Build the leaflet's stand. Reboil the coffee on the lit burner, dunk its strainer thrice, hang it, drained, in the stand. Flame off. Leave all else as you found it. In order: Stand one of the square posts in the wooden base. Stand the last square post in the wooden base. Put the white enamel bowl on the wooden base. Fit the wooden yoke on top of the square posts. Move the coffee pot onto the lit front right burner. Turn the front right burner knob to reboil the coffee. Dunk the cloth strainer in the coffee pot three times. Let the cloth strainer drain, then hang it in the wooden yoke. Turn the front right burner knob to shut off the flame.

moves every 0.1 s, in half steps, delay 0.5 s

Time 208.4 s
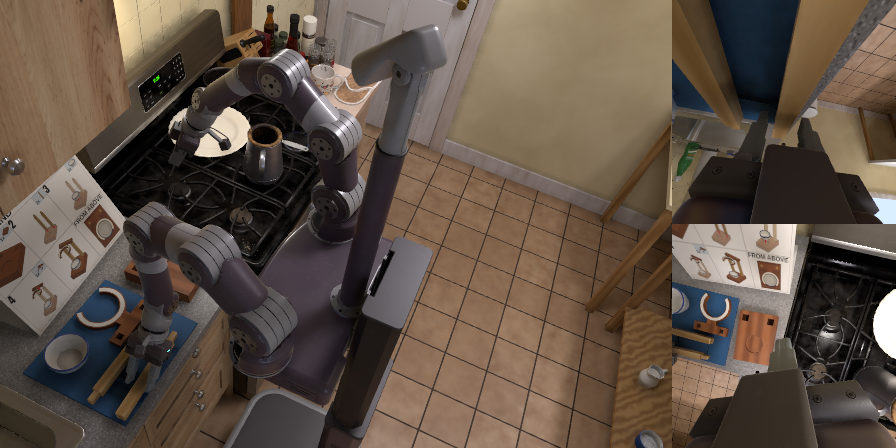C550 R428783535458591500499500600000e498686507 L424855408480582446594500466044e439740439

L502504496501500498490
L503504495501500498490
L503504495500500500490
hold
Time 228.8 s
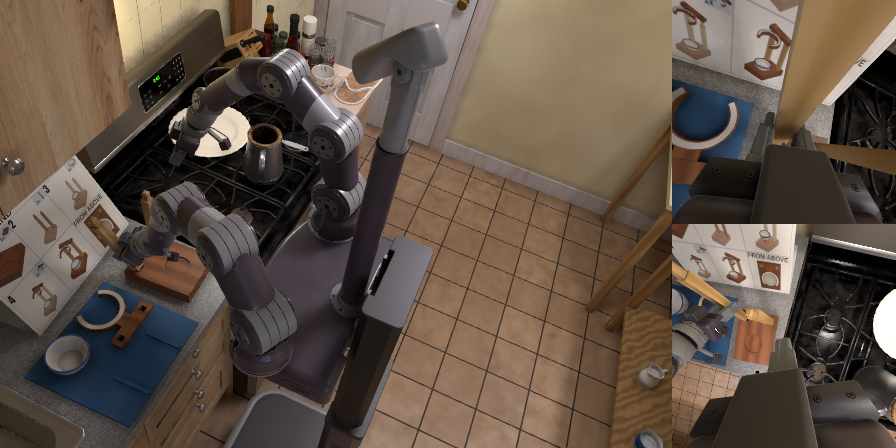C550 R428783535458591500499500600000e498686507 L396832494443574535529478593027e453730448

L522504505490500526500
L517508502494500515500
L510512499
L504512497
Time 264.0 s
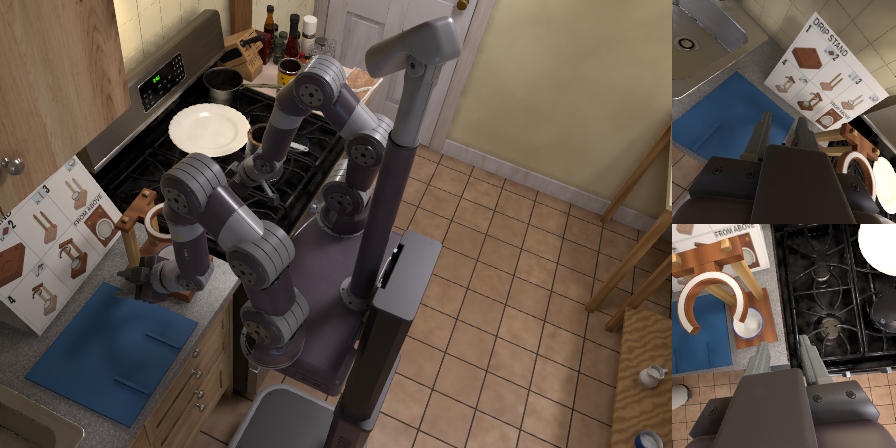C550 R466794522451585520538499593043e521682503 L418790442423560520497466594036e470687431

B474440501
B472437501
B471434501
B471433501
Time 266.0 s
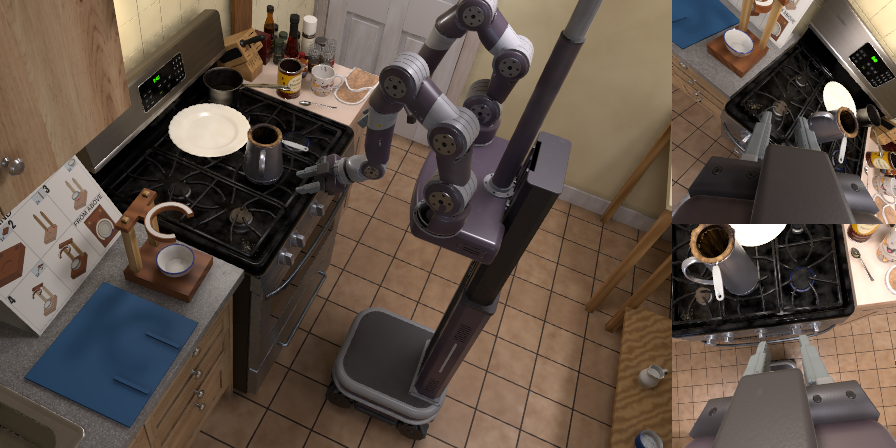C550 R563795616451585519536500593043e618682597 L516790536422560518496466594036e568688524

B496490500
hold
hold
hold
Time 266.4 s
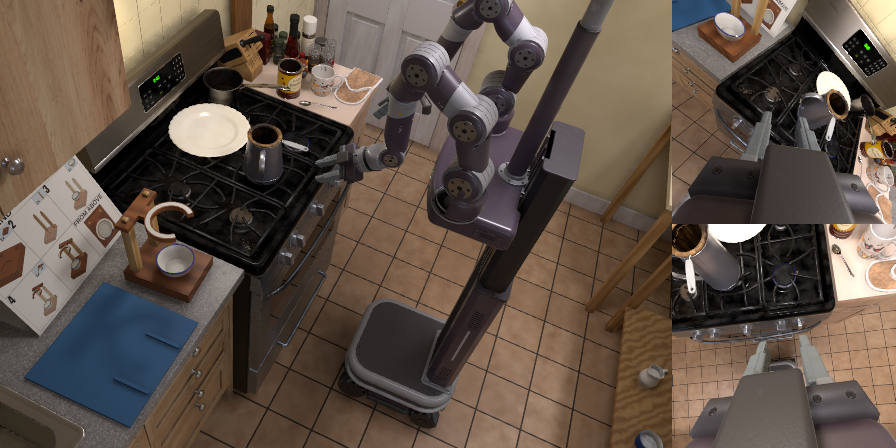C550 R573795626451585519536500593043e626682605 L526790545422560518496466594036e576688532

hold
hold
hold
hold
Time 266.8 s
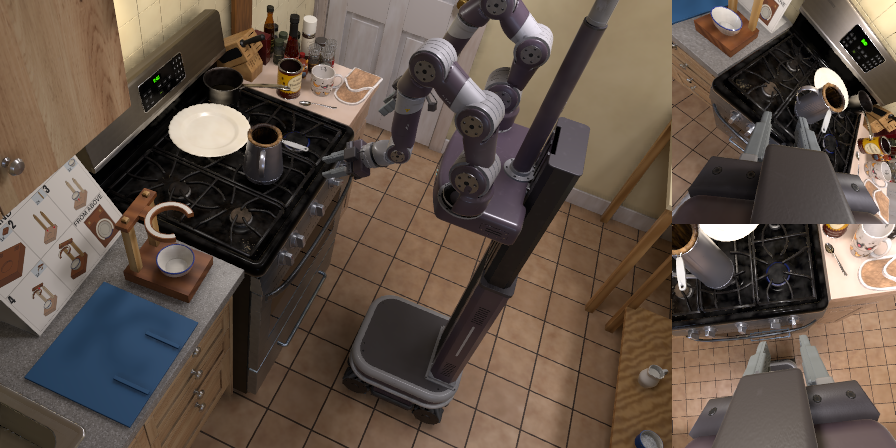C550 R577794630451585519536500593043e630682609 L530790549422560518496466594036e579688536

Re495496502
hold
R499504497 L497502501
R501526494505494498500e457512513 L486514513500502500500e497504501
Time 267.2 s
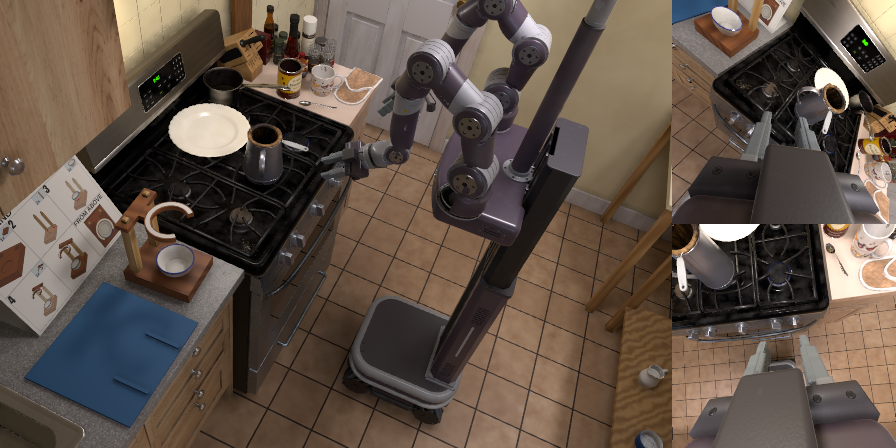C550 R576795629451585519536500593043e630682609 L529791548422560518496466594036e579688536

R500550488510486499500 L469528527498504499500e480526516
R497578485515480497500 L449544543499504497500e456542530
R494596483522476498500 L434554553499504497500
R494598483526472498500 L430558557499506497500
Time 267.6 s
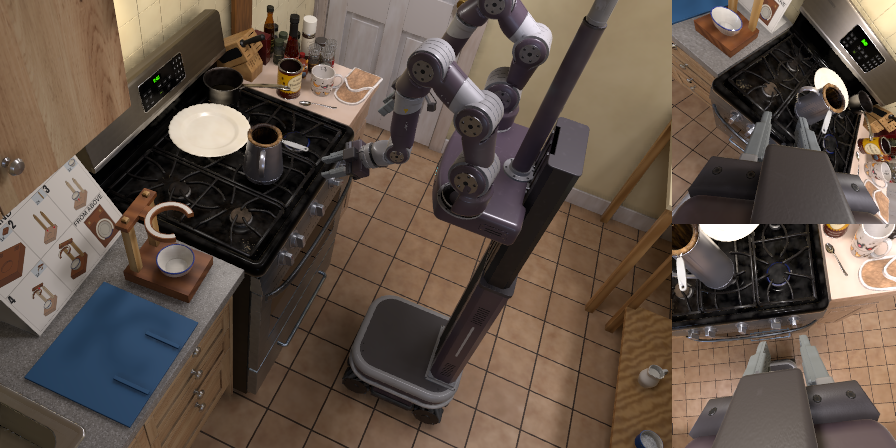C550 R576795629451585519536500593043e628682609 L529790549422560518495466594036e579688536

R496592482528472499500 L431558558498506499500
R498586483529472502500 L432560556500506500500
R498578483530472503500 L433560555502506501500
R497572485531472506500 L434560550503504504500
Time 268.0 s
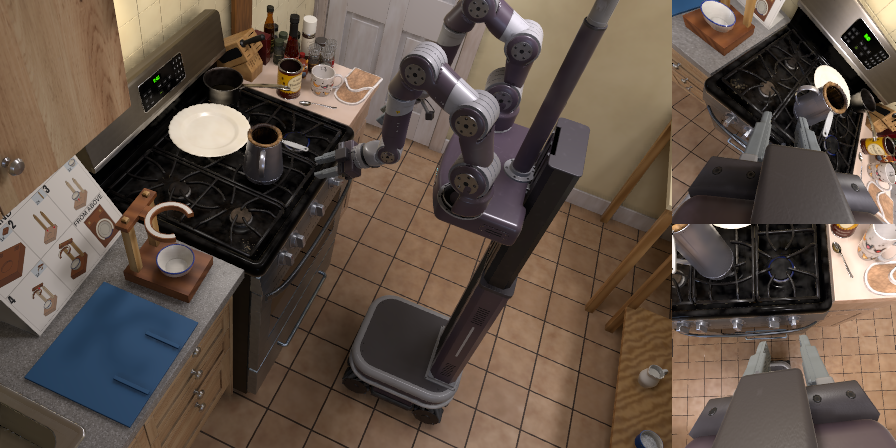C550 R575805627450584521528493596043e617688611 L523796554423561519497466594036e574693539

R496570486531474506500 L441558541
R496568486530474507500 L455548528501502503500
R496564486531474510500 L471532516
R496560486530476512500 L488514505502502501500
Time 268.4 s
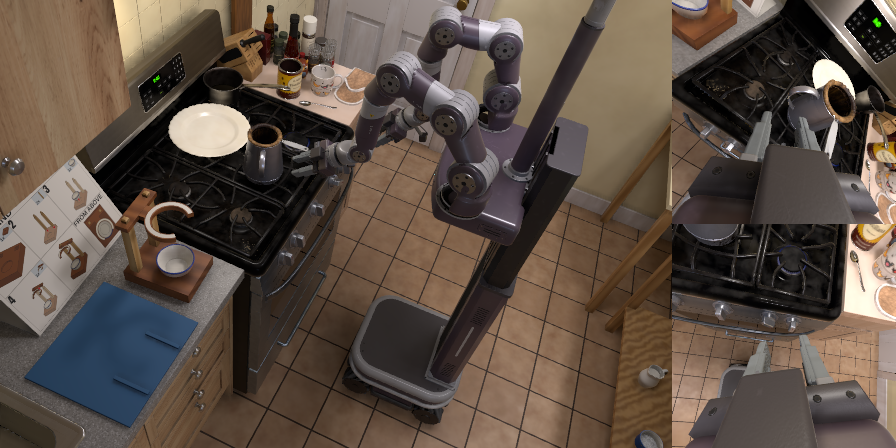C550 R573827624445579527506471596043e599715607 L505811568425562522500467594036e562710548

R496558486530478512500
R493558487531478515500 L503498499
R490562490531480519500
R485566494528484524500
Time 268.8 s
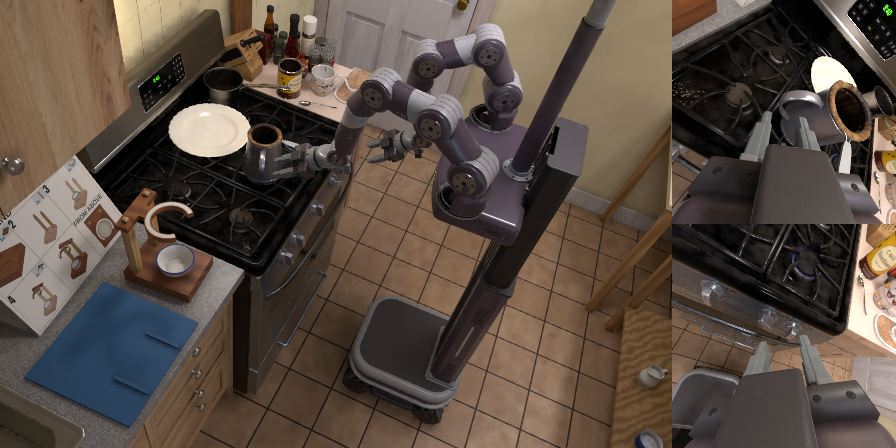C550 R572841621438571533492453588043e594732602 L494821575424561523502467594036e558722551

R482570499526488528500
R482568504522494530500
R483562506515498531500
R488546505509498525500
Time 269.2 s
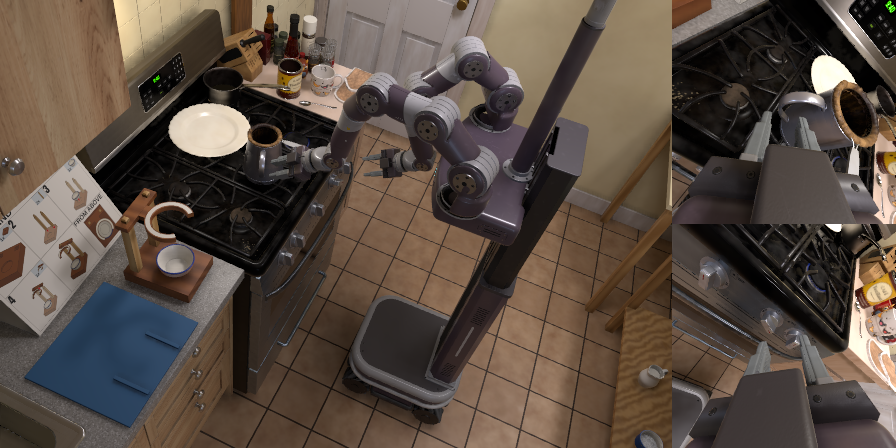C550 R570854619426557536484433573043e595754596 L493823576424560524503466594036e557724551

R494528503506500517500
hold
L501498498
hold
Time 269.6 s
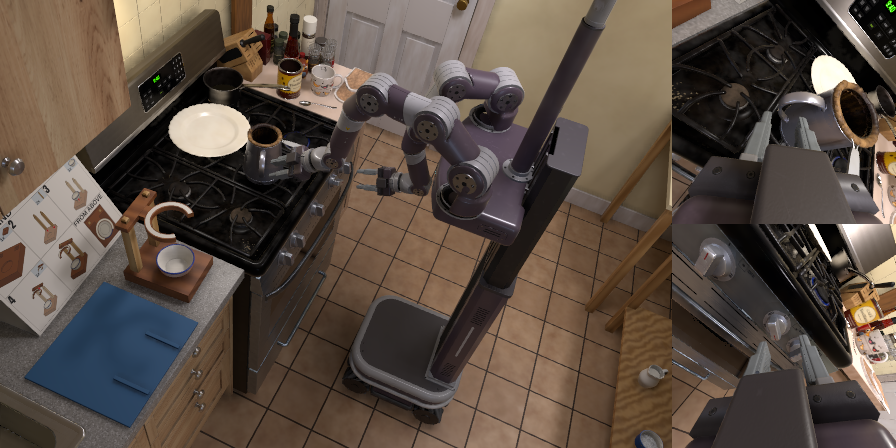C550 R566868619414535539493418557043e602781594 L492824576424560524503466594036e557724551

hold
hold
hold
L505496498
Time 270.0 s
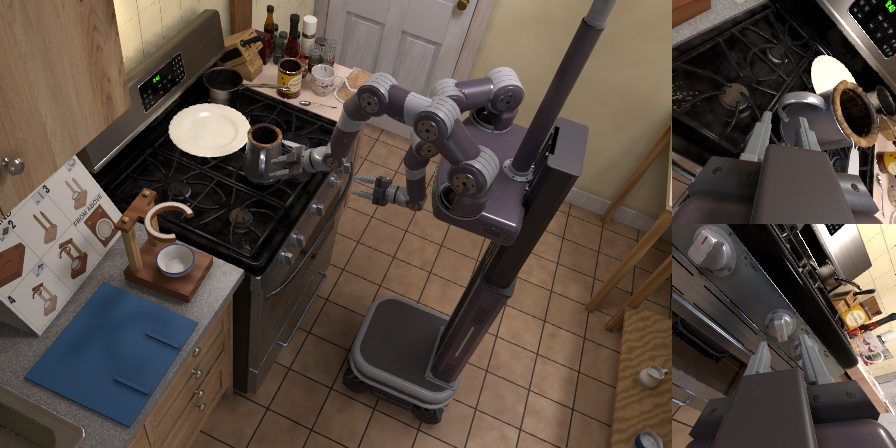C550 R564875620411520540505415553043e610795595 L493823576424560524503466594036e557724551

R500500500 L508496498
L508496498
L505496498
hold
hold
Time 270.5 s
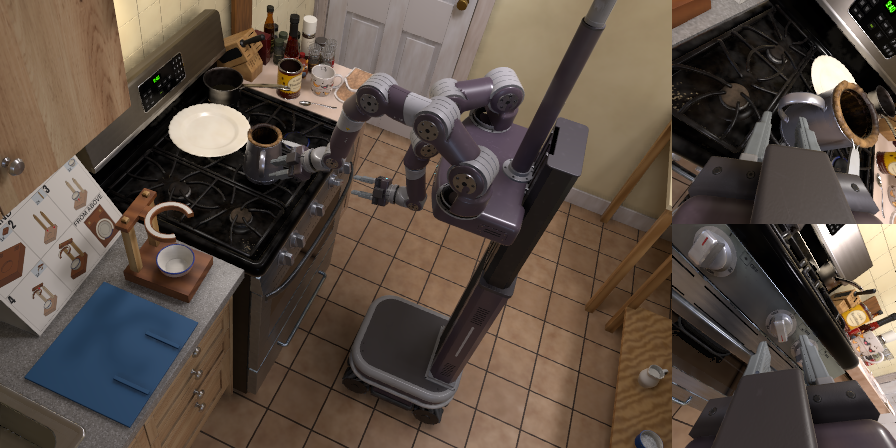C550 R564875619411521540504415553043e609795595 L492823576424560524503466594036e556724551

L500500500
L484506496500502500500
L467514493503502499500
L453528499505498496500
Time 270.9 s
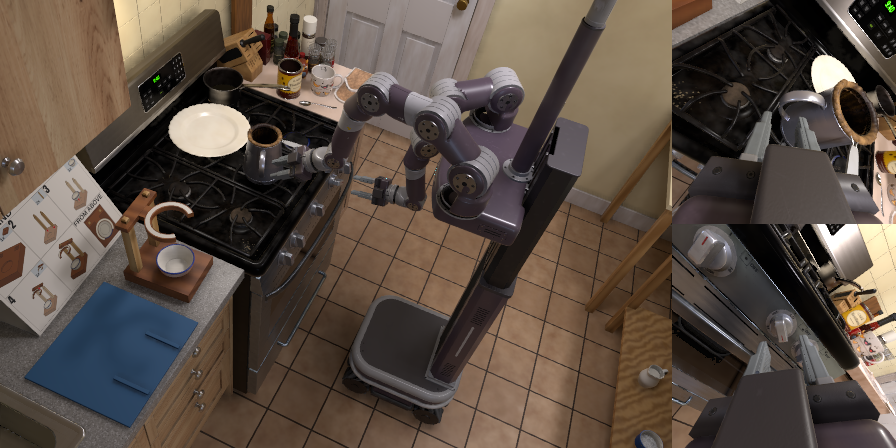C550 R564875620411521540504415553043e609795595 L493823576424560524503466594036e557724551

L446538507507492492500
L453536511507488492500
L464530512508488493500
L475522512507488495500
L482516508506490494500
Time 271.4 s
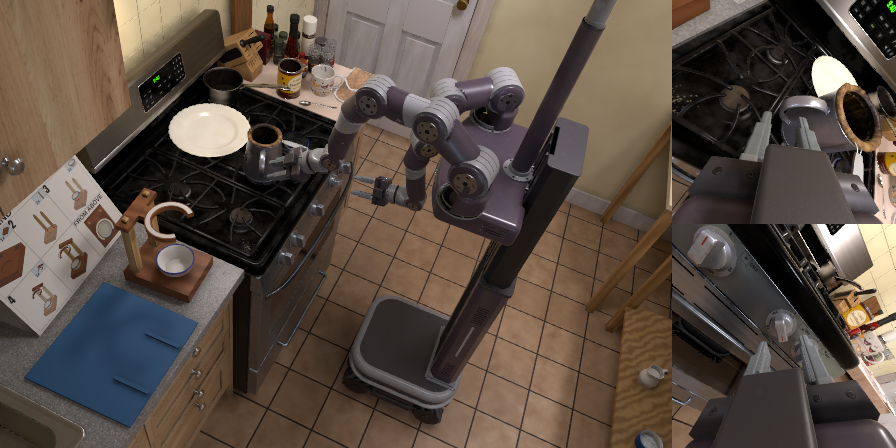C550 R564875620411521540504415553043e609795595 L490825575424560525504465594036e555726549

L491508504
hold
hold
L503496499500500500464
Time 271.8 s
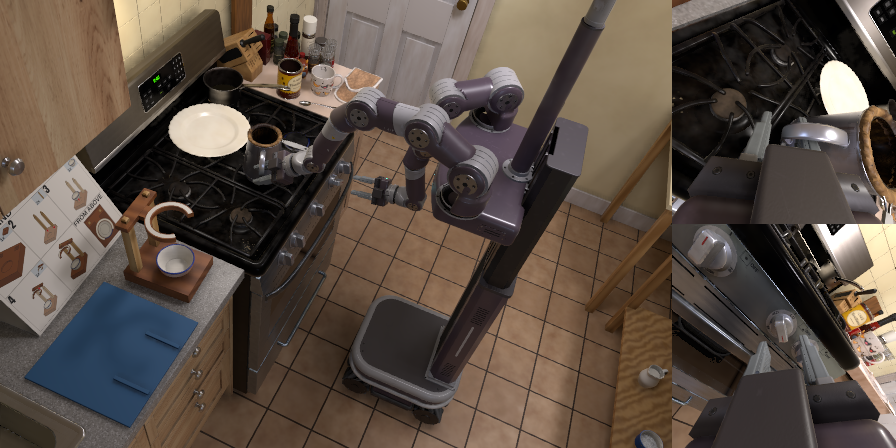C550 R564875620411521540504415553043e609795595 L479833577426563523495461592036e551736549

hold
hold
hold
hold
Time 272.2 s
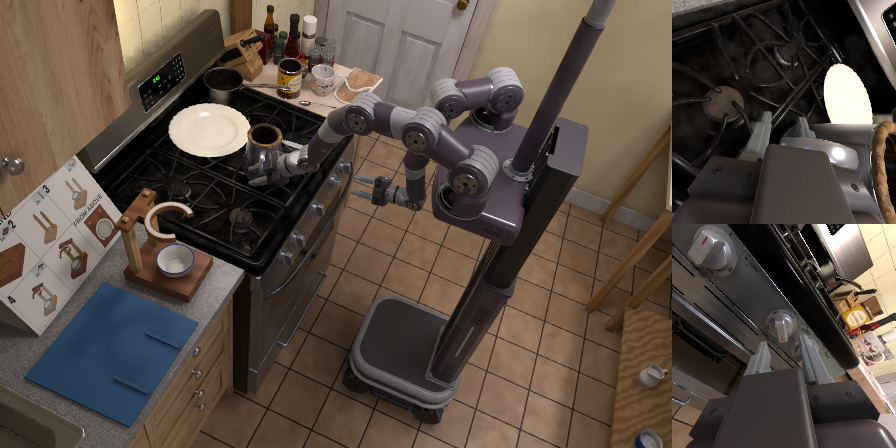C550 R564875620411521540504415553043e609795595 L476835578427565522490459591036e551739549

L503490504
hold
hold
hold
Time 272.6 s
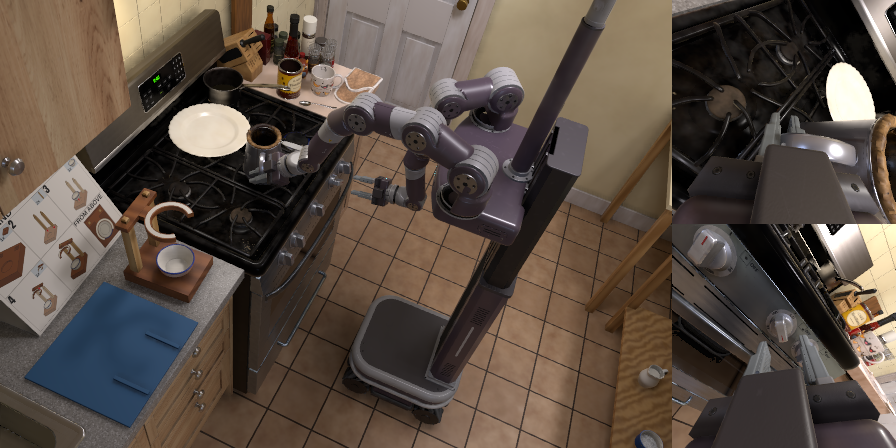C550 R564876620411521540504415553043e609795595 L477836578427566521490460591013e551739550

L503472506506502501500
L507454513506506501500
L511448529506510501500
L522452547506514501500
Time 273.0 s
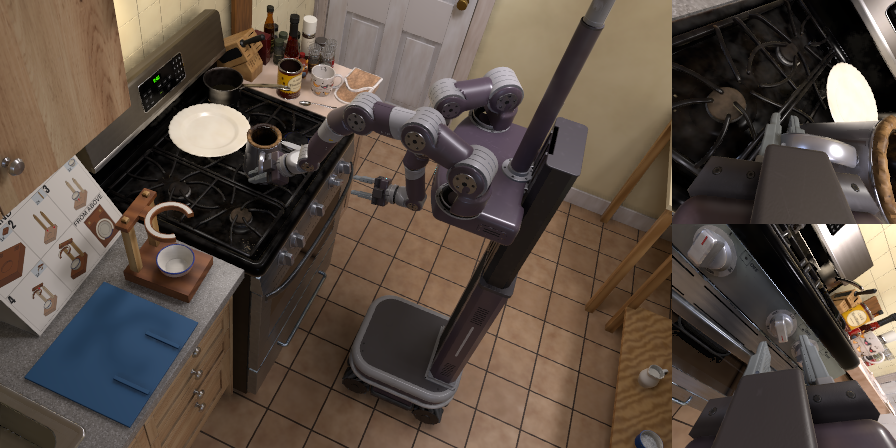C550 R564875620411521540504415553043e609795595 L476836578427566519490462592013e551739550

L530466569506516501500
L534482587507518499500
L536492593507518499500
L536492593507520499500
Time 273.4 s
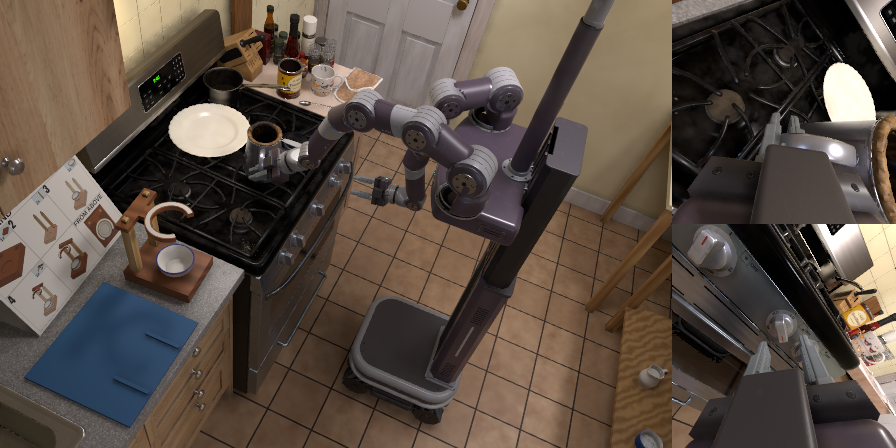C550 R564876620411521540504415553043e609795595 L476832579427566520492463593013e551736550

R503498499 L537490594507520499500
L538490592507520499500
L538490592510518499500
L536490588508518498500
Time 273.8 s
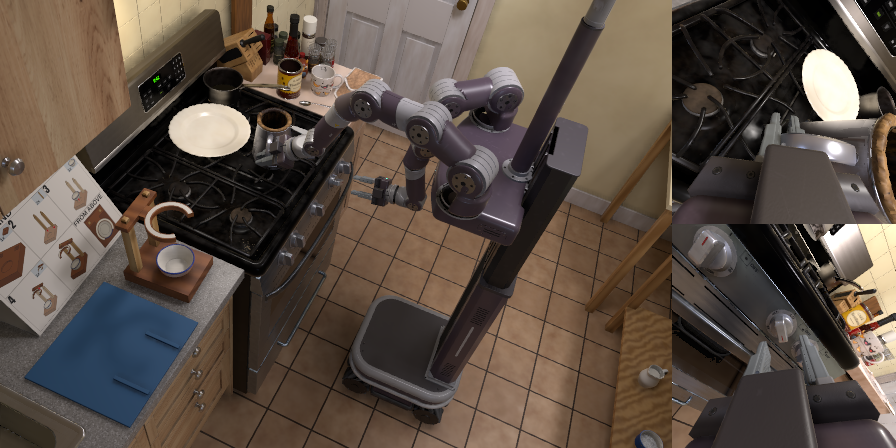C550 R564875619411521540504415553043e609795595 L482827592430566527503464593013e555732555

L531496576508514498500
L524502561508510498500
L517508544508506498500
L513508530
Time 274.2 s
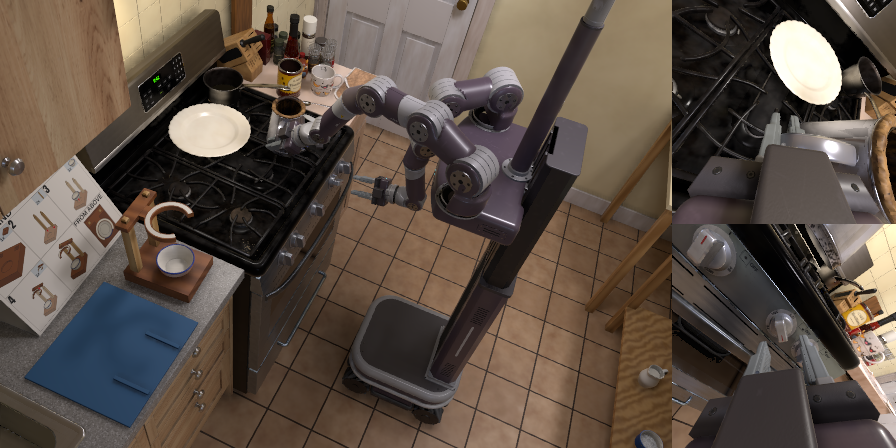C550 R564876620411521540504415553043e609795595 L490827613435566538518465592013e561736565

L509504516
L504496509
hold
L503492504509500496500
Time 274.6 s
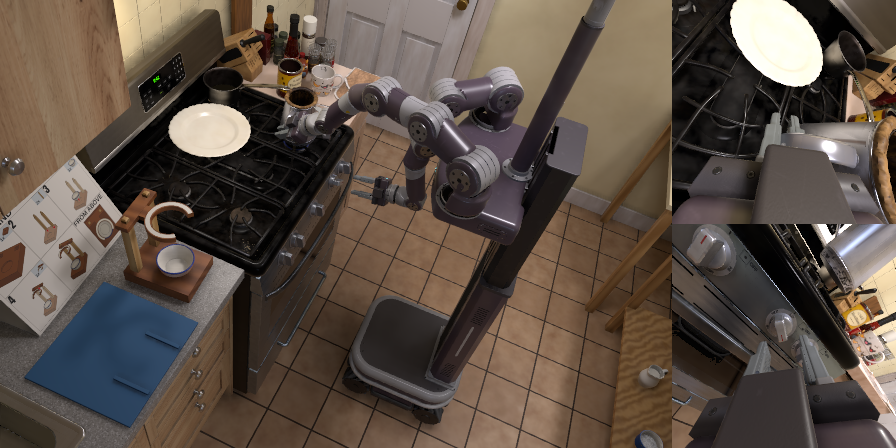C550 R564876620411521540504415553043e609795595 L495828627438566543526465590013e564739569

L503492504512500495500
hold
L503490504509500496500
hold
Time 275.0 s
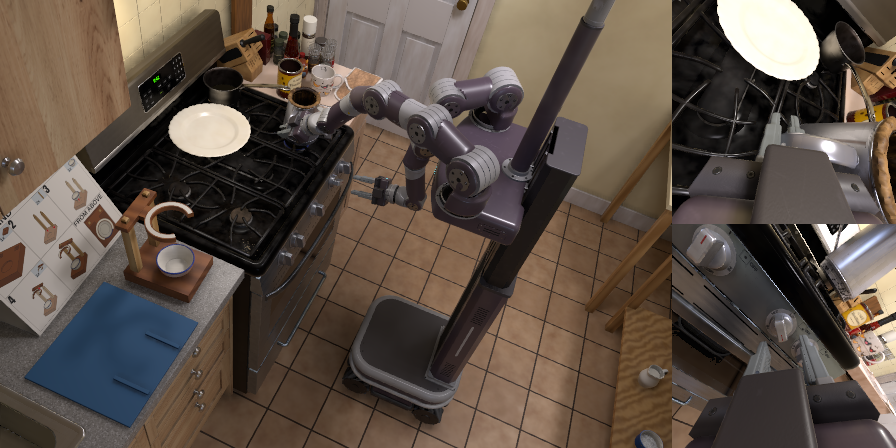C550 R564876620411521540504415553043e609795595 L496831630439566544527465590013e565743570

hold
hold
L504490505509500496500
hold
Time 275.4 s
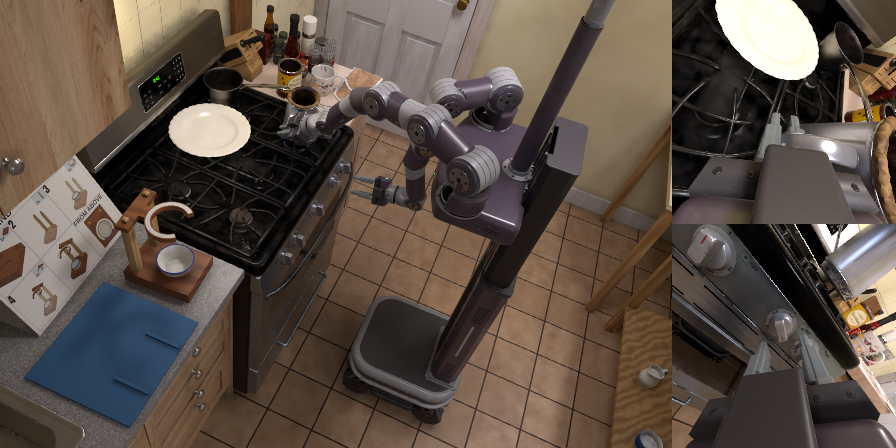C550 R564876620411521540504415553043e609795595 L496831630439565546526462589013e565743570

hold
L504492502
hold
hold
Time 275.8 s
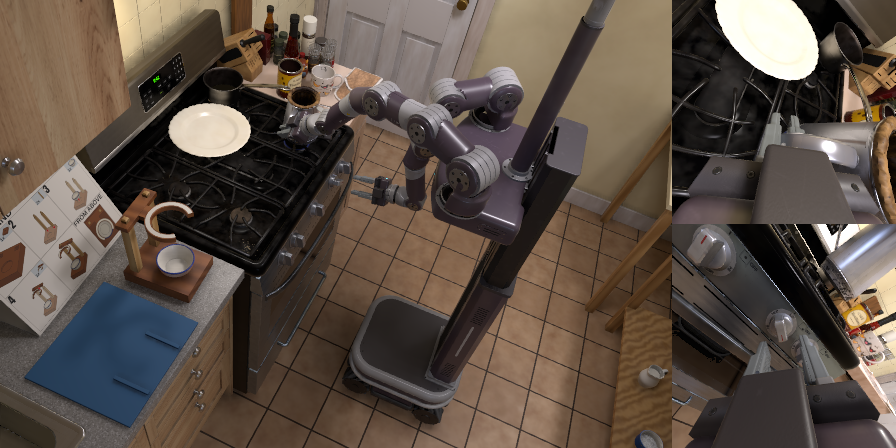C550 R564876620411521540504415553043e609795595 L496831630440565546527462589013e565743570

hold
hold
R484504505 L498498512504498500500
R463512514500498500500 L495506518501498503500
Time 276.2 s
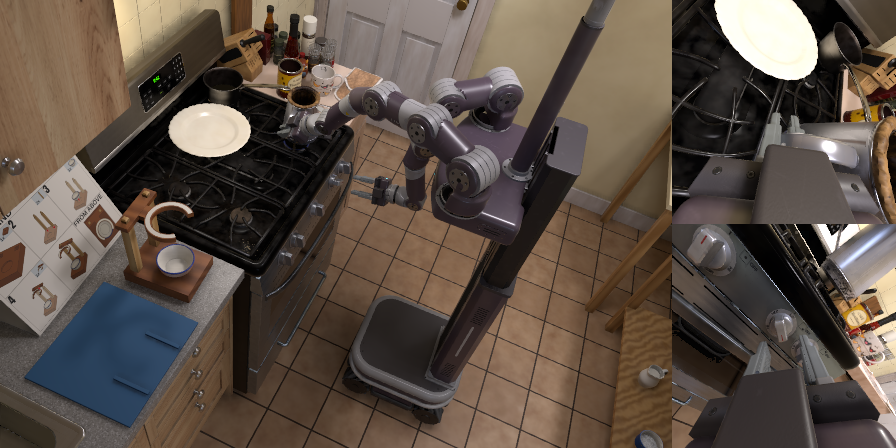C550 R564876620411521540504415553043e609795595 L496831630440565546526461588013e564743570

R454514518 L495510518499500502500
R456512517500498500500 L498508517503500499500
R463510514 L500506512505500498500
R472506510 L503504506505500498500
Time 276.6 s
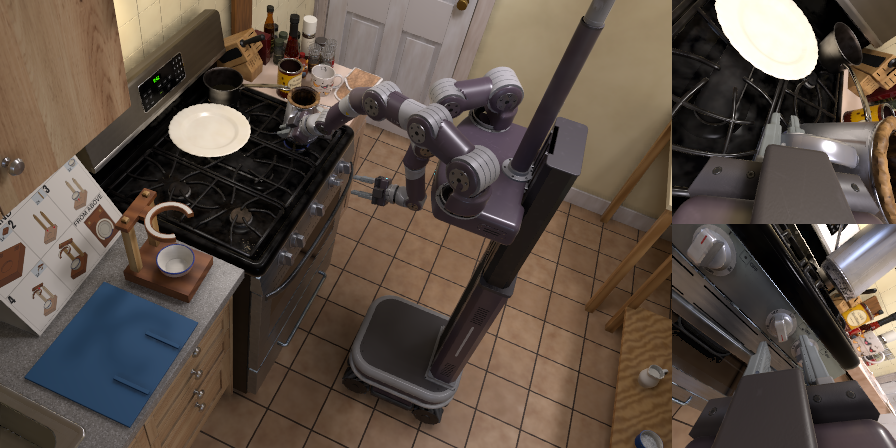C550 R564876620411521540504415553043e609795595 L496831630440565546526461588013e564743569

R486502504
hold
hold
R501496498500500500460
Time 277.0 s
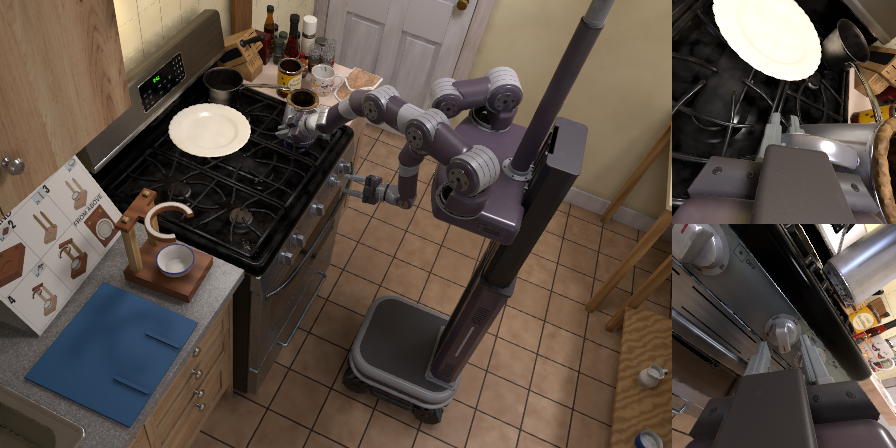C550 R555879624410521539504415553043e608798600 L494834633438565543527466590013e565748571

R501496498500500500460
R501498498500500500471
hold
hold
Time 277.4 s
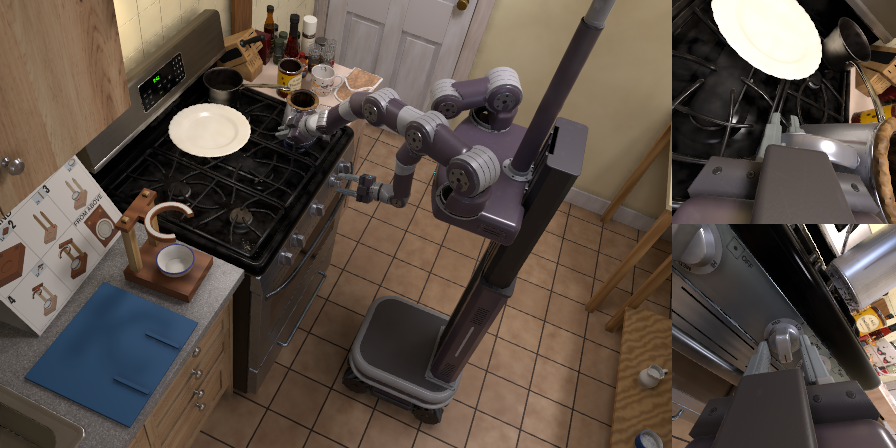C550 R551880625410521539504415553043e608799602 L495835633437565543527467590013e565750572

hold
L503496506504500497500
L503496506501500498500
L504496509500500500500
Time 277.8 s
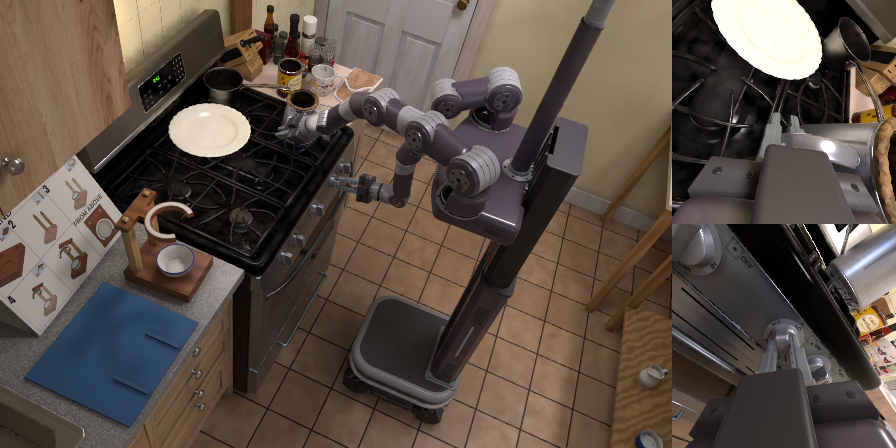C550 R551880625410521539504416553017e608799602 L495835633437565543527467590012e565750572

L502502508494500503524
L501502507495500504500
hold
hold
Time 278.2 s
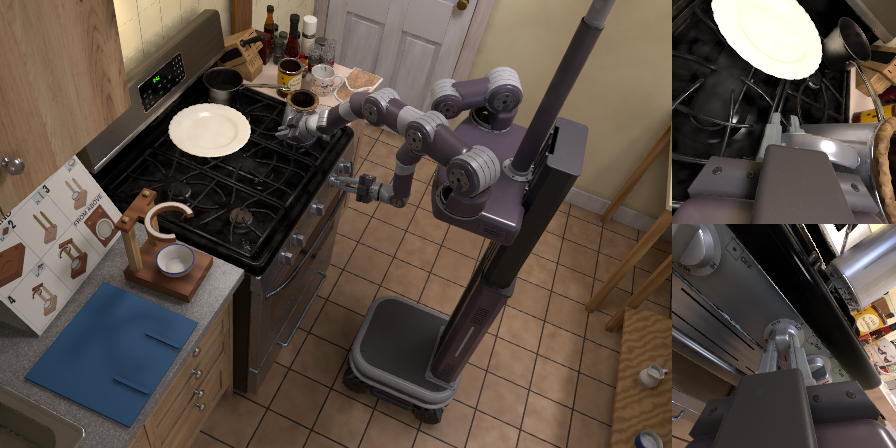C550 R551880625410520539504416554018e608799602 L495835633437565542527467591012e565750572

L503496495
L509486487504504502500
L519474478505508503500
L528464470507510504500
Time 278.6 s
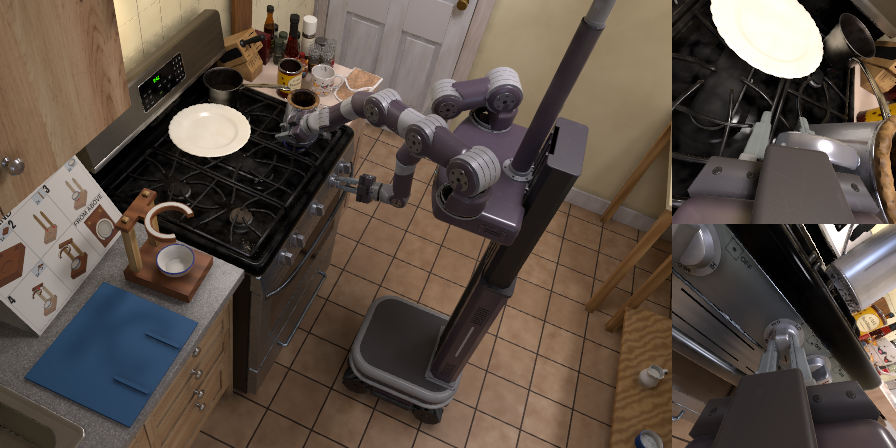C550 R551880625410520539504416554018e608799602 L495836635436566539527472592036e567752573

L533462465510512503500
L530468471508512502500
L521476478506508501500
L509486487
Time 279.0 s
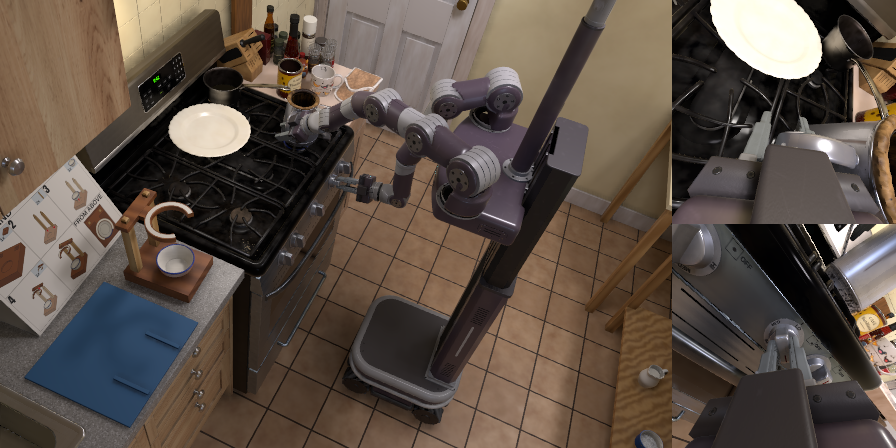C550 R551880625410520539504416554018e608799602 L496834633436565542529470591036e566747572

hold
hold
hold
hold
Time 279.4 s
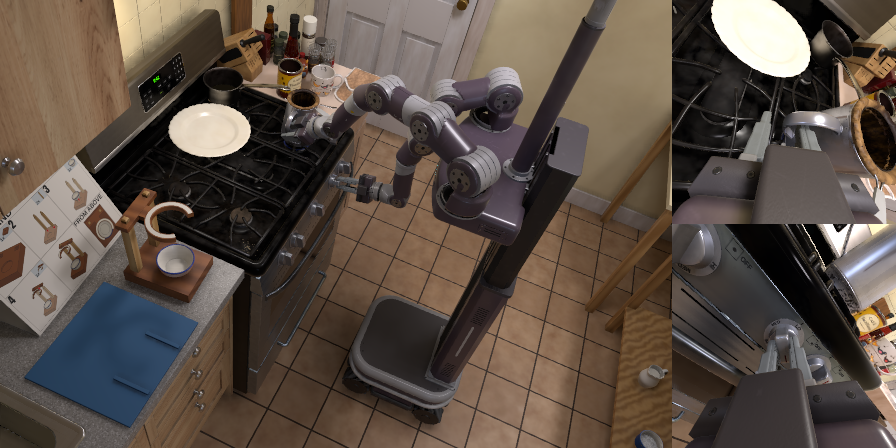C550 R551880625410520539504416554018e608800602 L502827627438561550537466587036e565736569

L504498497
R503498499494502503500 L509492489498500499500
R503498499477506508500 L517480473496498495500
R503498499456510517500 L531468460501496494500
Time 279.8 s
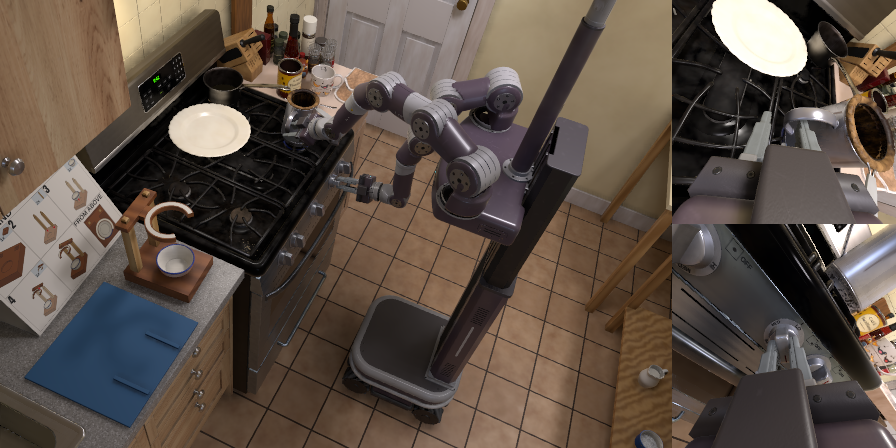C550 R551880625410520539504416554018e608799602 L502826626439560551537466586036e565735569

R503498499435516526500 L546458457510492494500
R503498499424518531500 L552458467521490495524
R503498499418520533500 L552466485531488497500
R503498499418520533500 L548474497537490495500
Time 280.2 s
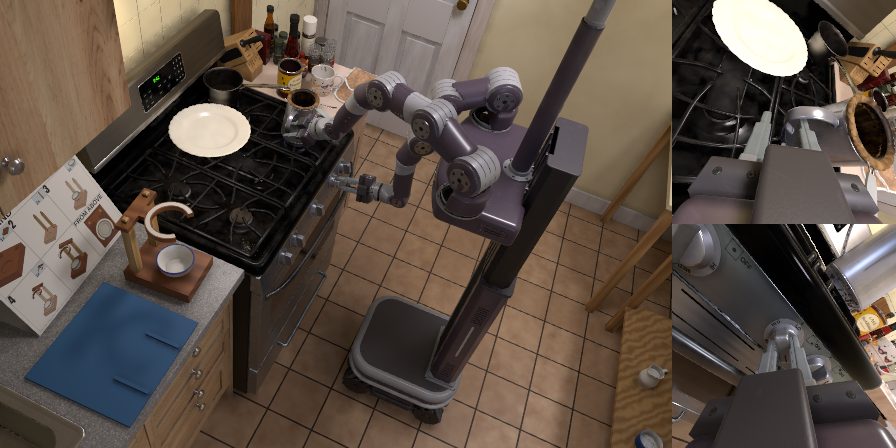C550 R551880625410520539505417555018e608799602 L503826626439561551537466586036e565734569

R503498499419520531500 L543476501537492495500
R503498499419520531500 L543476501538494493500
R502498501417520530500 L543476501539496492500
R504498502416520532500 L543476501537498491500
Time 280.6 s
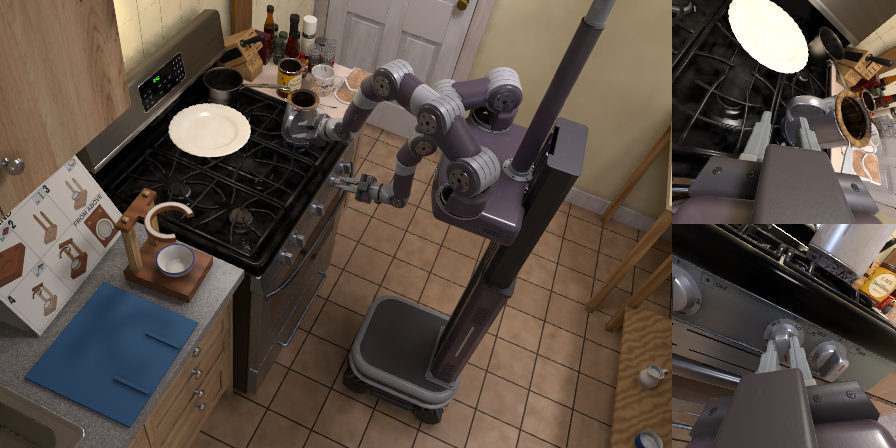C550 R550880625410520539527456585018e609800602 L512818617438558553531456584051e569722566

R504498502418520533500 L541478500538498489500
R502498501419520531500 L538478501538500489500
R502498501419520531500 L538480501537502486500
R502498501419520531500 L538480501537502486500
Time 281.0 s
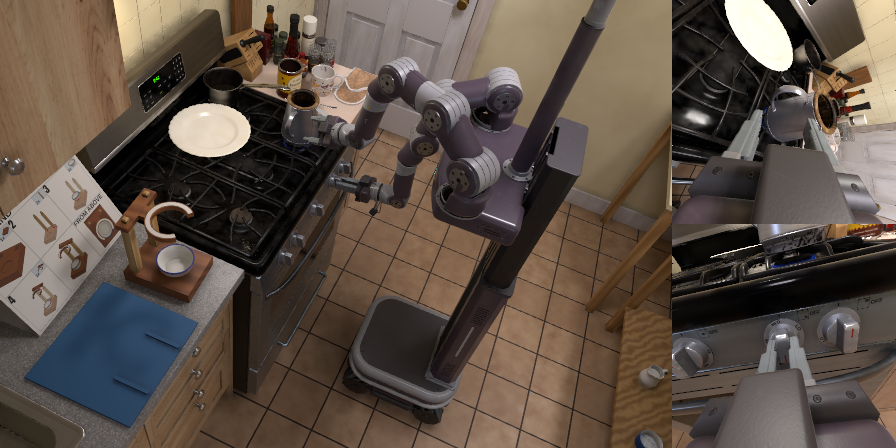C550 R550880625410520539542510590018e610800601 L520814617437547562524437573060e571721567

R502498501418520533500 L537480500535502485500
R504500502427516528500 L534480500535504485500
R502500501443514521500 L529482502535504485500
R503500499464510512500 L520484504536504488500
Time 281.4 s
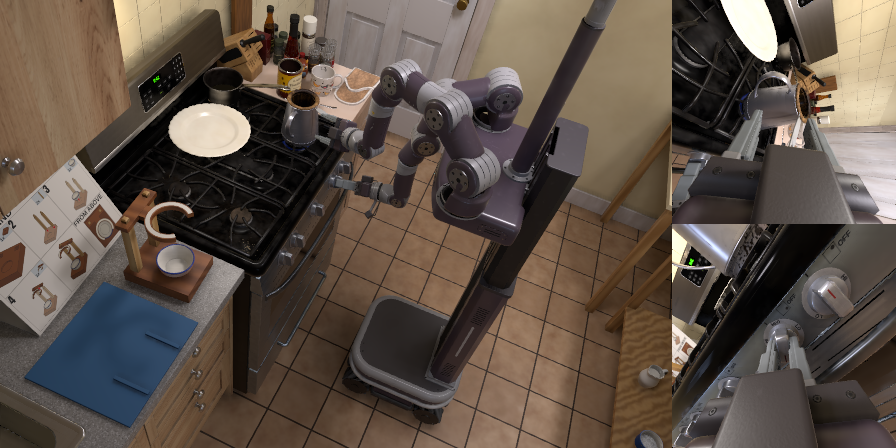C550 R550880625410521539542567561018e611799602 L528809617439534572518418554060e572723567

L513488509535504490500
L504490509529504493500
R504500502 L502494505521502495500
L502496501513502498500
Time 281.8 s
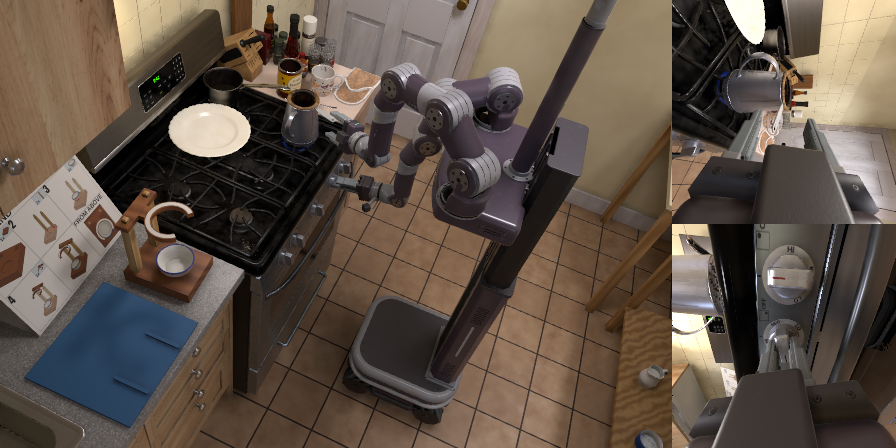C550 R550879625410521538526596508018e612799602 L536805618443520580509405530060e573726567

L502496501
L502498501502500501500
hold
L503498499
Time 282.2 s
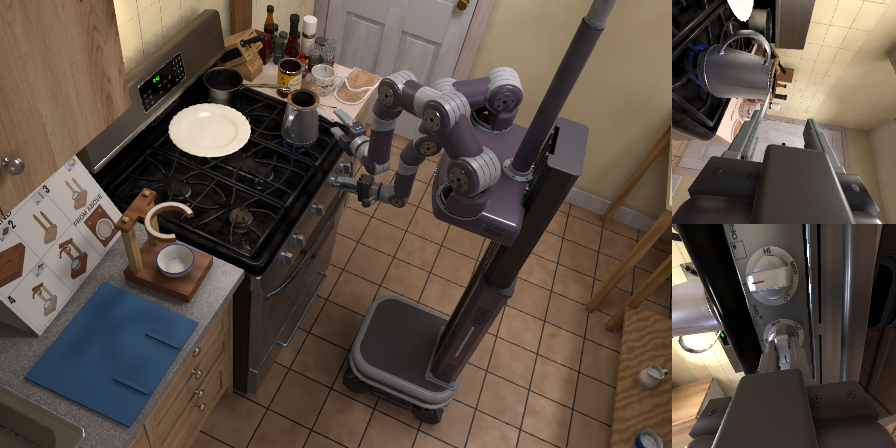C550 R550879625410521538519598492018e612799602 L538803619447505584501400506060e572733568

R504500500499502497526
hold
hold
R498498499
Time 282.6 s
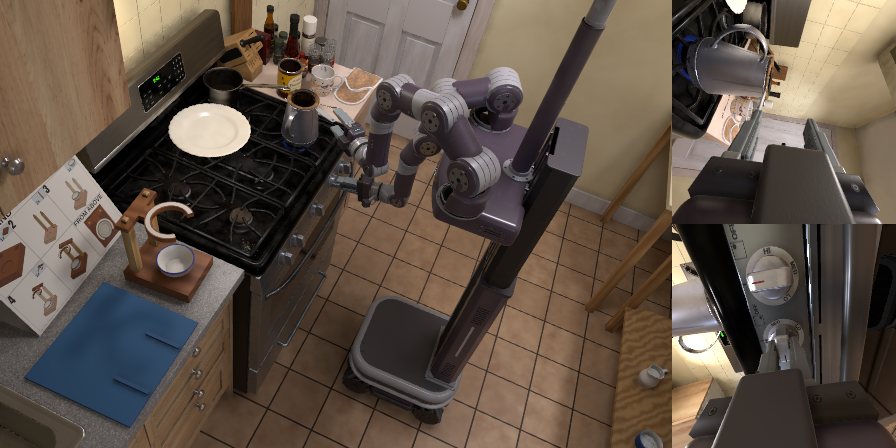C550 R550879625410521538520598492018e612799602 L538802620447500585500400500060e572735568

hold
hold
R512496495
R526492489
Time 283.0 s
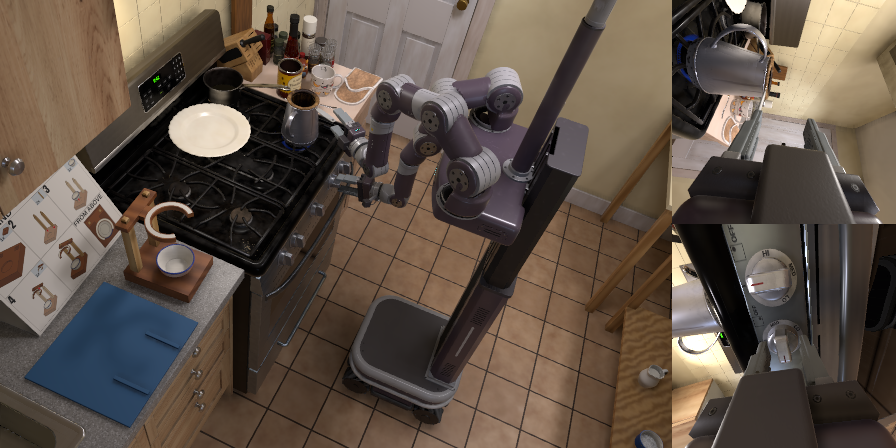C550 R551880625410522539520598492044e612799602 L538802620447500585501400500060e572735568

R535490485e495488488
R538490485e490490485
R528492486512498495500e491494488
R513494493529492489500e493498492
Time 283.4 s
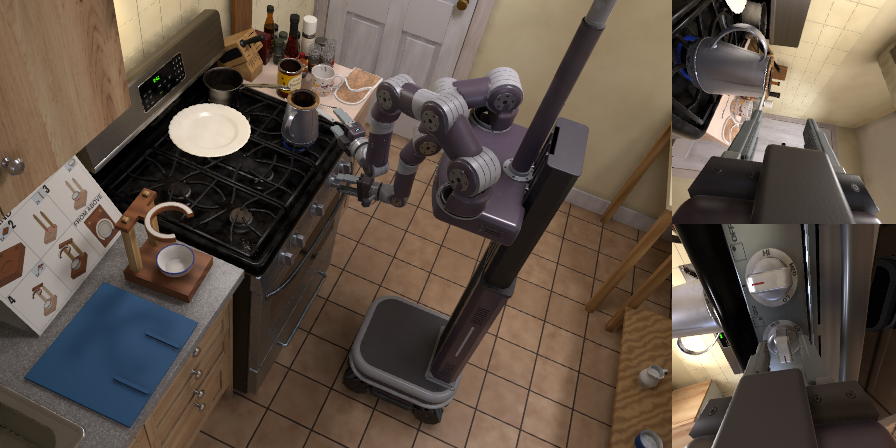C550 R550880625411522539521598492044e612798601 L538802620447500585501400500060e572735568

R504496497553486479500e495502497
R502498501576482469500
R502498501592478462500
R503498499597478460500
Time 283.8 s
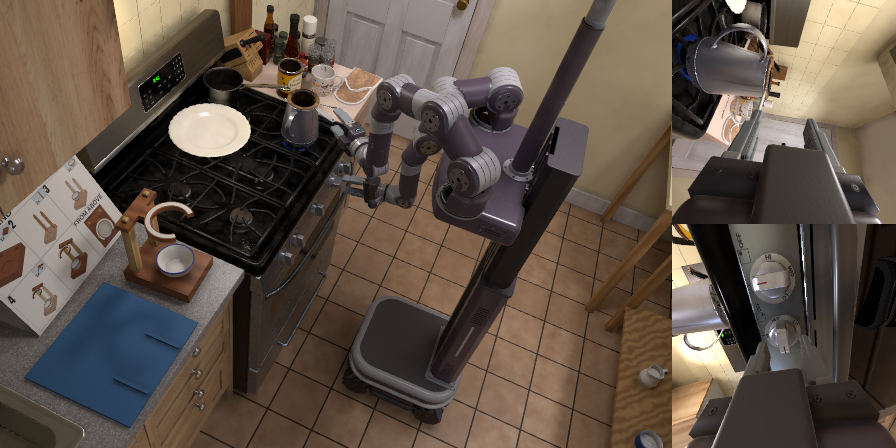C550 R557878622411523539521597491044e611797599 L538802620447500585501400500060e572735568

R501498498597478460500
R501498498597476460500
R501498498596476459500
R503498499597478460500
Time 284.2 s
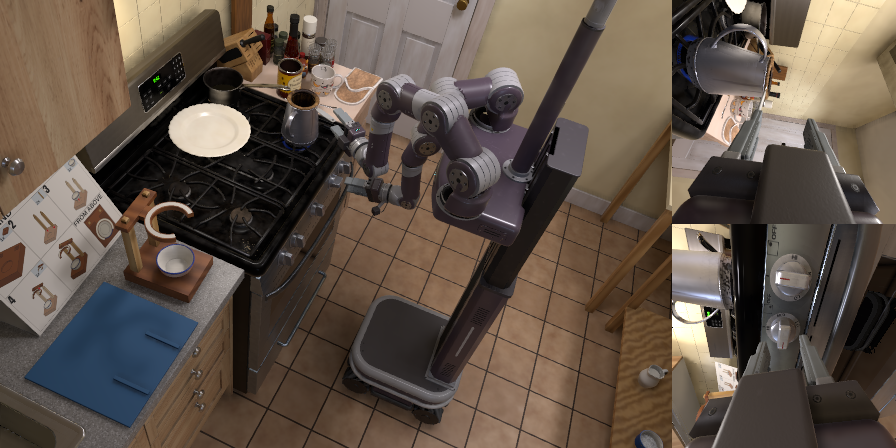C550 R558878622411522539537585536044e609796598 L538802620447500585501400500060e572735568

R500498500596478462500
R501498498596478459500
R501498498596478459500
R501498498597476460500
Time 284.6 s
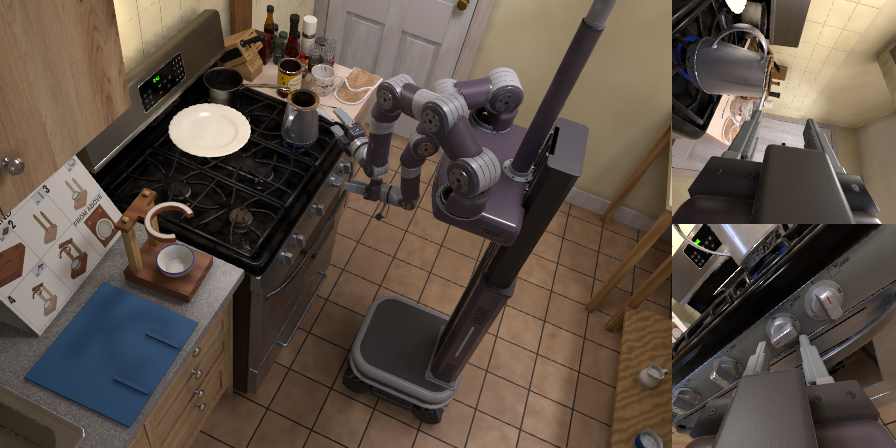C550 R558878621410521539544536582044e608797598 L538802620447500585501400500060e572735568

R501498498597476460500
R501498498597476460500
R501498498586480465500
R501498498567484473500
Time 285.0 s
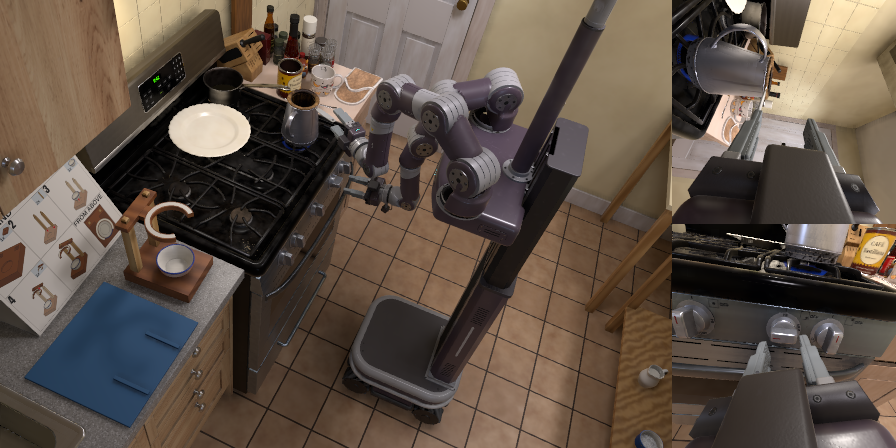C550 R558878622410520539529461587044e607798598 L538802620447500585501400500060e572735568

R503498499542490482500
R503498499520496493500
hold
R501498498500500500500
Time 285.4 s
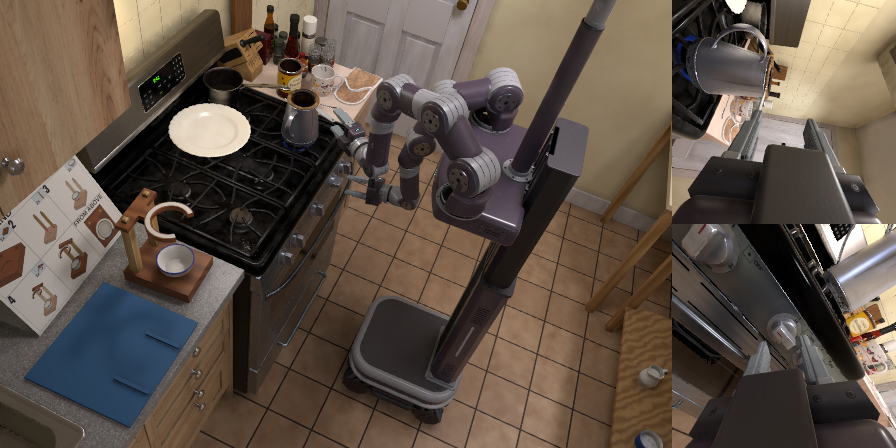C550 R558878621410520538497409541044e606798599 L538802620447500585501400500060e572735568

hold
hold
hold
hold
